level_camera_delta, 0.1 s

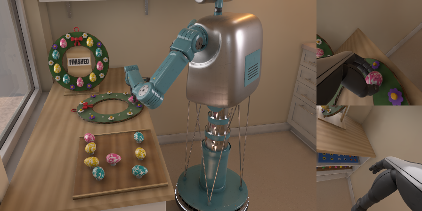R 126 518 1809, 0 100 0, -77 0 64, 96, tips 15 -12 123, 21 106 124, 4 106 125. L -146 668 1454, 0 100 0, 19 0 -98, 32, tips 14 -22 124, 24 -69 125, 6 -69 124. Base. Camera 719, 0 44 90, 100 1 0

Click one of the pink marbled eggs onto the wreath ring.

R499500500 L500498500500500500485t503471491i498517495m500513495
